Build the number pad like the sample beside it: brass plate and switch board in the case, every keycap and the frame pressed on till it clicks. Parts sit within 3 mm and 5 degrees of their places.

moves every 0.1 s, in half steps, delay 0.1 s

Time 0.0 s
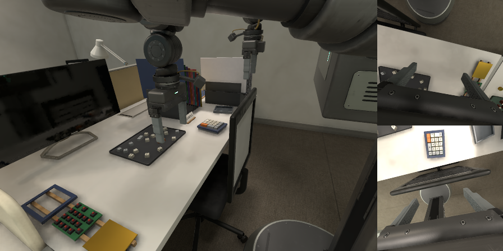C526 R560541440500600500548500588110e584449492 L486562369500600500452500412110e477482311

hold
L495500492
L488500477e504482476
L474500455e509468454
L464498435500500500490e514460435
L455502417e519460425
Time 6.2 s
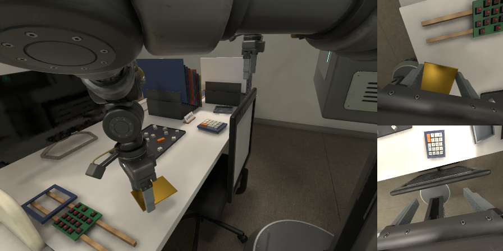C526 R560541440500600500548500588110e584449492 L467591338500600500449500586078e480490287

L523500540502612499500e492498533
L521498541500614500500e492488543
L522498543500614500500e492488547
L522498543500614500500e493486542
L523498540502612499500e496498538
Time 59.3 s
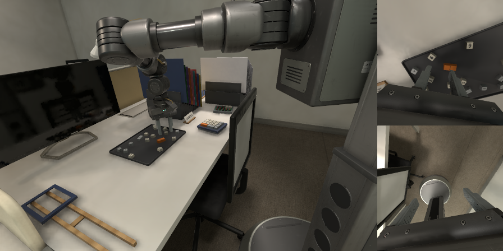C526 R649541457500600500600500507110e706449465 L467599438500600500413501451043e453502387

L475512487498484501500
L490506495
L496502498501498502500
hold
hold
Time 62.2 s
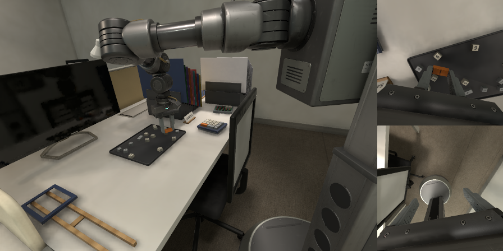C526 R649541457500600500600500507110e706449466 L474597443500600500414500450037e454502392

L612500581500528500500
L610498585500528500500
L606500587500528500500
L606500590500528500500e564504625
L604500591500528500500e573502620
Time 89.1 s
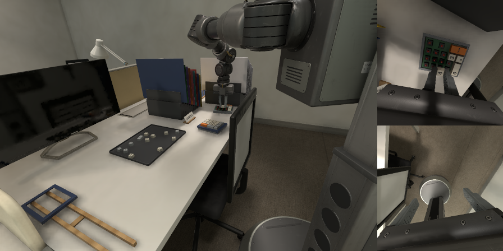C526 R649541457500600500600500507110e706449465 L547599512500600500595500470018e516497470

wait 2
L499502498
L501508497500502500500
L501512497
L499516498
L499514498
L499510498
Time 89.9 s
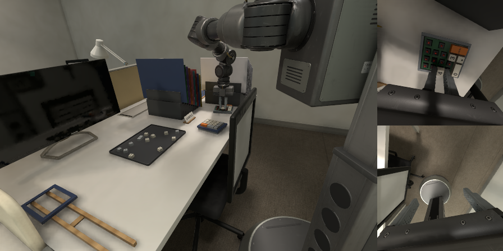C526 R649541457500600500600500507110e706449465 L547602511500600500595500469018e516499470

L500504500
hold
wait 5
L500500500500500500505
hold
hold
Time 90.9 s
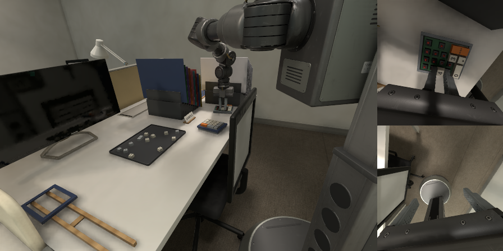C526 R649541457500600500600500507110e706449465 L547603511500600500595500469018e516500470

hold
L500492500
L500482500
L500478500
hold
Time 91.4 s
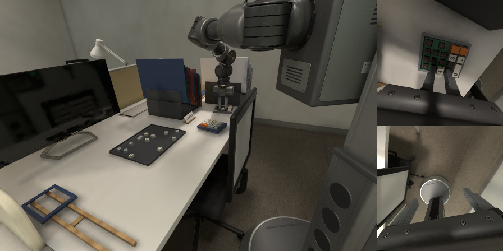C526 R649541457500600500600500507110e706449465 L547601512500600500595500469023e516499470

hold
hold
L500500500500500500485
hold
hold
hold
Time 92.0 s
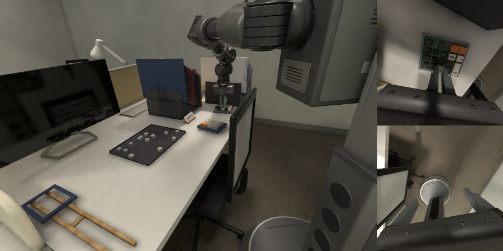C526 R649541457500600500600500507110e706449465 L547600511500600500595500469005e515498469

L500502500
L500512500
L500524500
L500528500
L500530500
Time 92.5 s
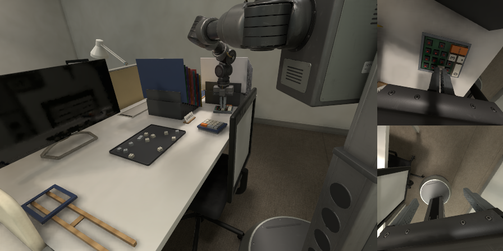C526 R649541457500600500600500507110e706449465 L547601511500600500595500469005e516499469

L500532500
hold
hold
L499508498
L498488497
L490478480499496498500
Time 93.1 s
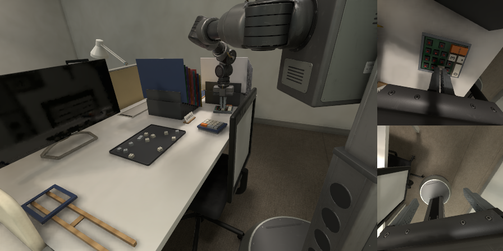C526 R649541457500600500600500507110e706449465 L547601511500600501595501469005e516499470

L476474458500494500518
L457482428500490500500
L442492407500488500500e410480455
L429500391500484500500e396488440
L422500383500484500500e394490429
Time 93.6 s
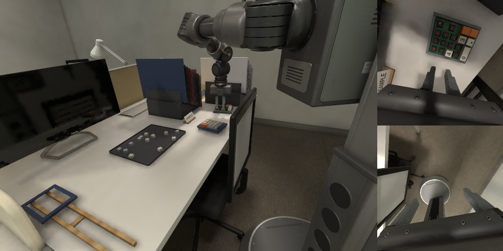C526 R649541457500600500600500507110e706449465 L539597499500600500597500475023e502495463

L416502380500482500500
L414498382499482498500
L411502384497482499500e395518393
L405500390498484501500e404522383
L399502398498484501500e413516375
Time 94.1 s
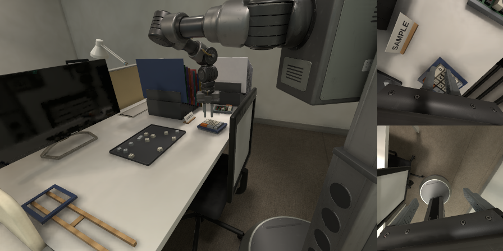C526 R649541457500600500600500507110e706448466 L519597471500600501599500489023e476494442

L393500409500484500500
L390504425500484500500
L391508446500484500500
L404512478498486501500
L424516503498490501500
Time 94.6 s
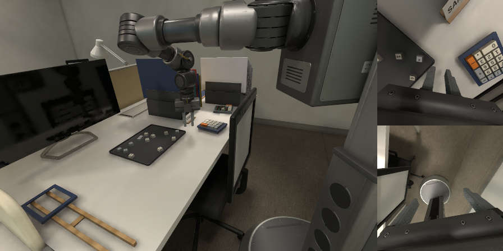C526 R649541457500600500600500507110e706449465 L493598451500600501600500503023e458498411

L453514515500494500500
L474512514
L488506507
hold
hold
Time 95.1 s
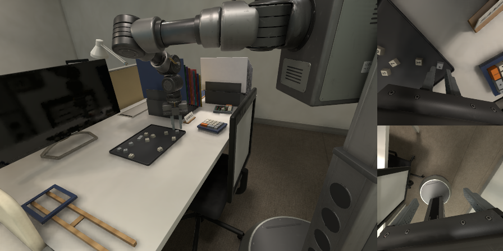C526 R649541458500600500600500507110e706449465 L481601452500600500600500508023e457499407

hold
hold
L500504504
L499508506
L498510504
L498512501
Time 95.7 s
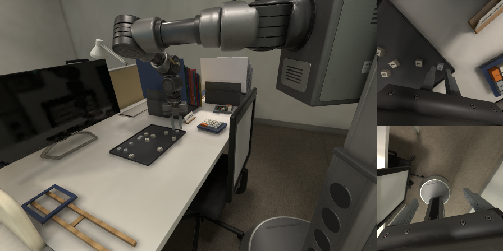C526 R649541457500600500600500507110e706449465 L481602453500600501600500508023e457499407

L500518500
L500524500
L500520500
L500514500
hold
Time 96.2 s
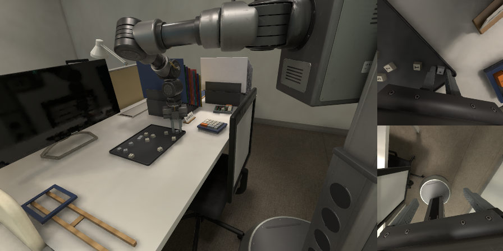C526 R649541457500600500600500507110e706449465 L481606453500600500600500508023e457501409

hold
hold
L500500500500500500491
hold
hold
hold
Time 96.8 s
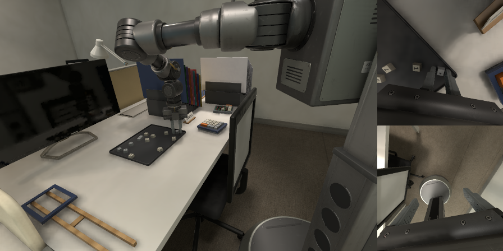C526 R649541457500600500600500507110e706449465 L481607453500600500600500508018e458501409

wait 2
L500482500
L506464501
L521452503500510500500
L545454507498524501500
L573468515498542501500
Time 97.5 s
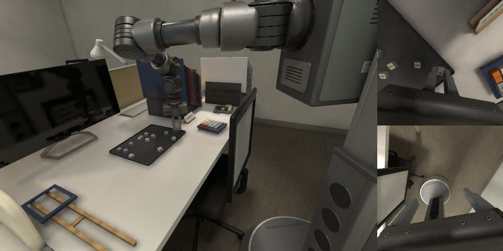C526 R649541457500600500600500507110e706449465 L482602453500600501600500506017e457499408

L601482526500556500500
L618496537500566500500
L624498547500572500500
L623500560500574500500
L616500572500574500500e584494622
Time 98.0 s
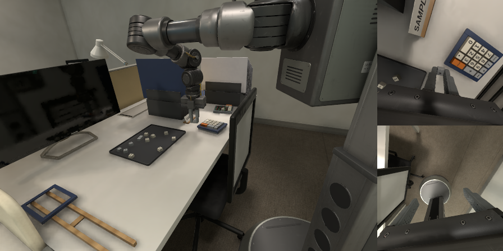C526 R649541457500600500600500507110e706449465 L506597460500600501592501460017e465498427

L606500587500574500500
L595498599500574500500
L583500611499576498500
L568500620500576500500
L551500626500574500500
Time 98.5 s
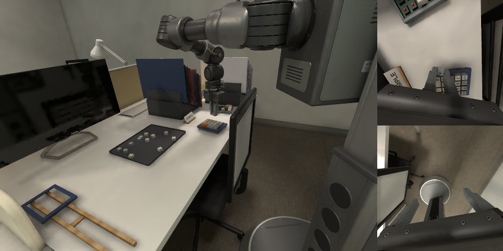C526 R649541457500600500600500507110e706448465 L531597482500600500550500414017e487497453

L537498630500574500500e599490563
L525500626502570499500e595490554
L514502621502566499500
L505506598503554501500
L498508577503542501500
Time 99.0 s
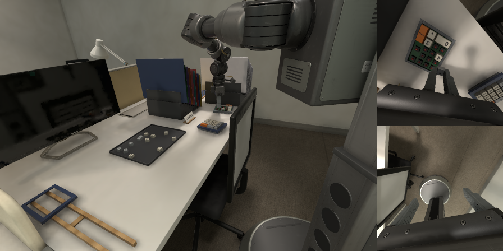C526 R649541457500600500600500507110e706448465 L540598512500600500492500400017e512496468

L496508550501528502500
L495506529500516500500
L499504513500508500500
hold
hold
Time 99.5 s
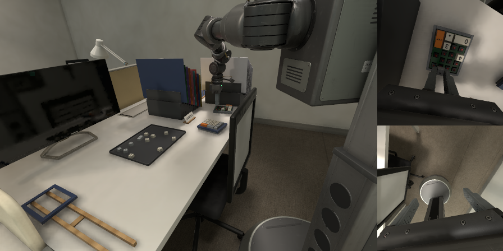C526 R649541457500600500600500507110e706448465 L540599524500600500470500405017e523499472

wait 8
L499500498
hold
L499500498
hold
hold
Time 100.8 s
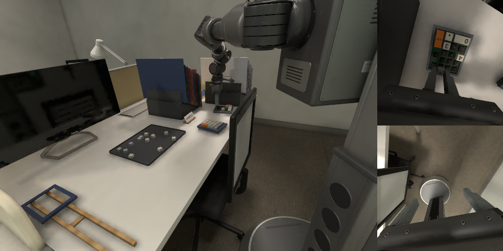C526 R649541457500600500600500507110e706449465 L540599524500600500469500405017e523499472

L500500500
L500502500
L499506498
L501510497
L499514498
L500514500
L500512500
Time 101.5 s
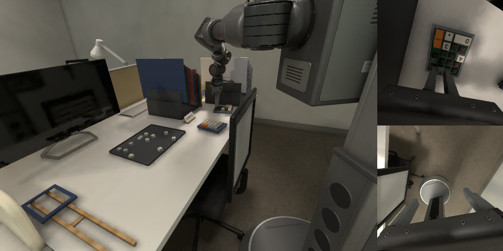C526 R649541457500600500600500507110e706449465 L540601524500600500470500405017e523500472

hold
L500504500
hold
hold
hold
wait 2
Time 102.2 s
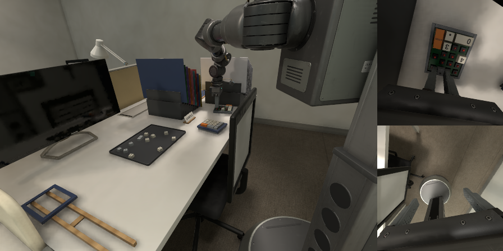C526 R649541457500600500600500507110e706449465 L540603524500600500469500405017e524502472

hold
L500498500500500500505
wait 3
L500494500
L500484500
L500480500
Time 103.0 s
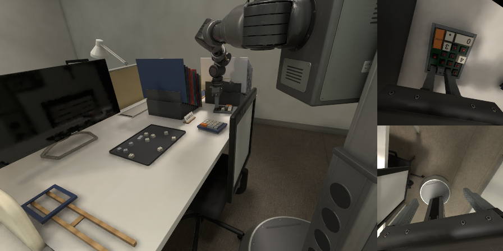C526 R649541457500600500600500507110e706449465 L540602524500600500469500405022e524501472

hold
hold
hold
L500500500500500500485
hold
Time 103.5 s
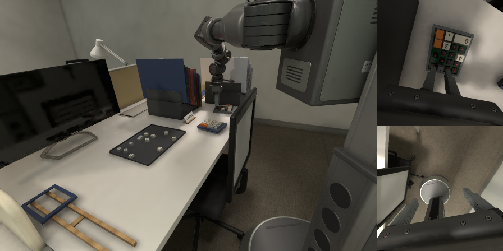C526 R649541457500600500600500507110e706449465 L540600524500600500469500405022e523499472

hold
hold
L500502500
L500512500
L499524498
L499526498
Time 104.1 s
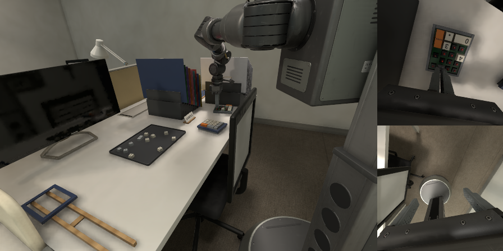C526 R649541457500600500600500507110e706449465 L540601524500600500470500405005e523500472

L499532498
hold
L499532498
hold
hold
L499508498
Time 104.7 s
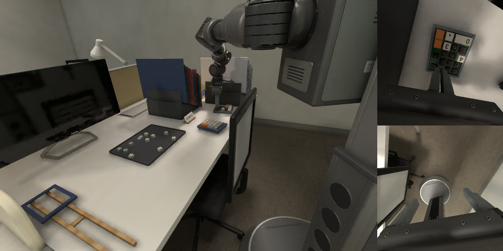C526 R649541457500600500600500507110e706449466 L540601524500600501470501405005e524501472

L499488494
L496480479498498501500
L494474457500494500519
L490482424500490500500
L483490402502486499500
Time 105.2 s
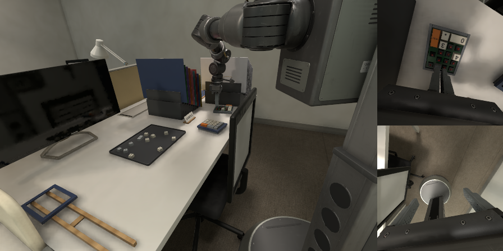C526 R649541458500600500600500507110e706449465 L539599520500600500471500404005e519497471

L473500385500484500500
L461500378499482498500
L451500377499482498500
L444500380500482500500
L435500385498482501500e402508422
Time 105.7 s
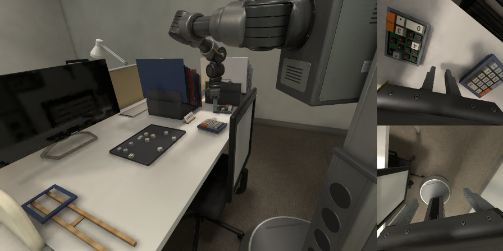C526 R649541458500600500600500507110e706449465 L532597493500600501484501401024e494493459

L425500391497482499500e404518411
L411502403497482499500e404514400
L402502411500482500500e415508395
L394500420500482500500e423506388
L388500431500482500500e427514380
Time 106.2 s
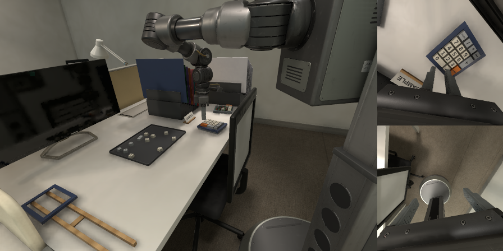C526 R649541458500600500600500507110e706449465 L512597468500600501499501400024e471495436

L382500444498482501500e440516384
L376500453498482501500e454510392
L380504462500484500500e464508409
L389508473500484500500e477504425
L408514482500486500500
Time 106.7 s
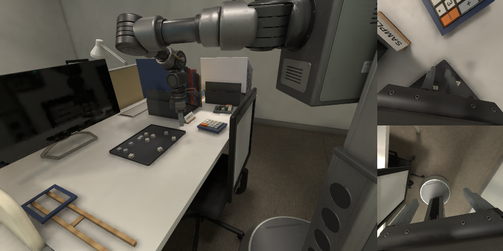C526 R649541457500600500600500507110e706448465 L483597455500600500514500401024e457498409

L427516489500490500500
L454514494500494500500
L472510496499496503500
L488506500
hold
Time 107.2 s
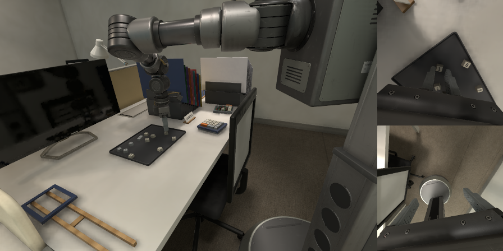C526 R649541457500600500600500507110e706449465 L467601452500600500522500402024e455499401

L500500500500500500500
hold
hold
L501508502
L502516503
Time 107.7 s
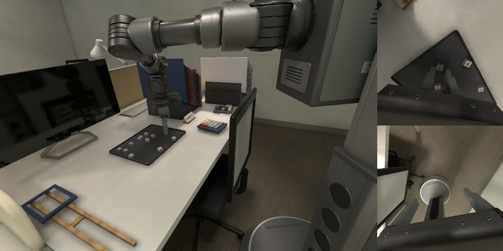C526 R649541457500600500600500507110e706449465 L467601452500600500522500403024e455499401

L502526503
L501528502
L500522500
L500512500
hold
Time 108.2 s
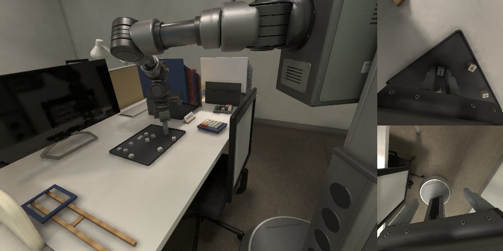C526 R649541457500600500600500507110e706449465 L467606452500600500522500403024e456501404

hold
L500500500
L500500500500500500491
hold
hold
hold
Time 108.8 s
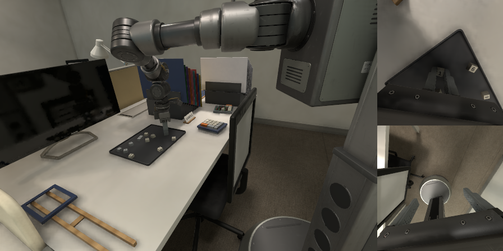C526 R649541457500600500600500507110e706449465 L467607452500600500522500403017e456501404

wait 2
L502482499
L504464500500498500500
L521452503500486500500
L545454507500468500500
L576468516500446500500
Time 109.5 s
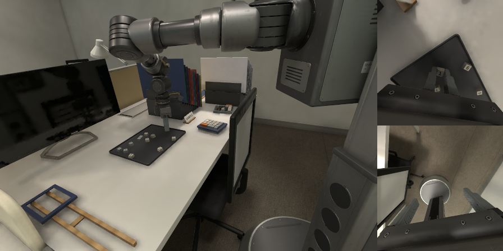C526 R649541457500600500600500507110e706449465 L469600453500600500528500404017e456500402

L603484525500426500500e514490557
L621496535500412500500
L629498544500404500500
L629500551499400498500
L629500559501398497500
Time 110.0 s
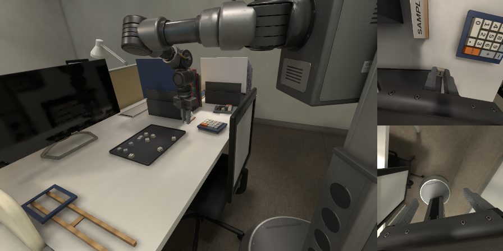C526 R649541457500600500600500507110e706449465 L496597460499600500582501442017e460498417

L622500567502400499500e569506615
L620500576500400500500e584506615
Re499502503 L611500584500400500500e588508607
L608498590500398500500
L600502596500398500500
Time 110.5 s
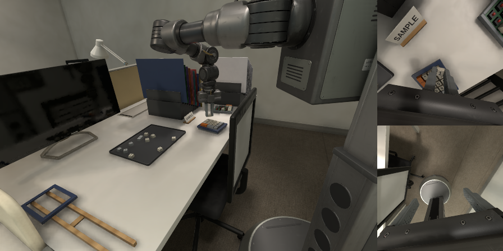C526 R649541457500600500600500507110e706448466 L525597478500600500597500523017e479500445

L596498600502400499500
L584502601502406499500
L573504598502414499500
L556506583500428500500
L543508565501444502500
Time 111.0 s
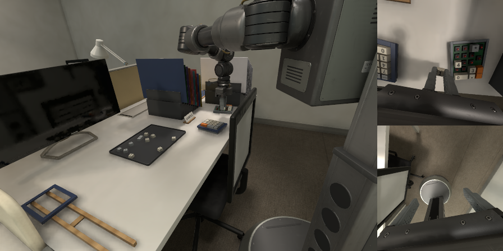C526 R649541457500600500600500507110e706449466 L546598502500600500552500585017e503506463

L525508543503462501500e545502519
L514506526502478499500e529496513
L503502512502490499500e510494505
L502500503
hold
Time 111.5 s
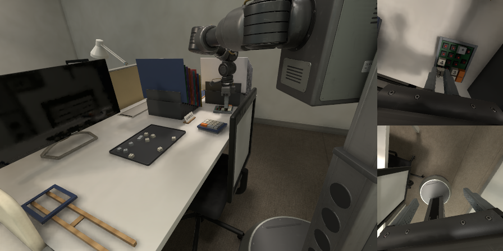C526 R649541457500600500600500507110e706449466 L552599510500600500530500595017e514507469

hold
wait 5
L500502500
L500506500
L499508498
L499508498
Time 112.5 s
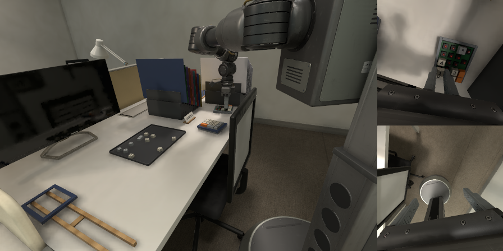C526 R649541457500600500600500507110e706449465 L551600510500600500530500595017e514507468

L500508500
L500508500
hold
hold
hold
